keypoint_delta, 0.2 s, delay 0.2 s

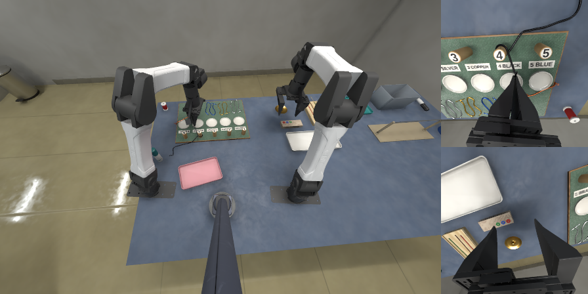R 314 510 481, -4 100 -4, -100 -4 4, 75. L -129 569 473, 1 100 0, -98 1 17, 2. Camera 620, 0 86 51, 100 0 0

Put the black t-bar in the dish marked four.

R500500500 L511524537502500496493500498
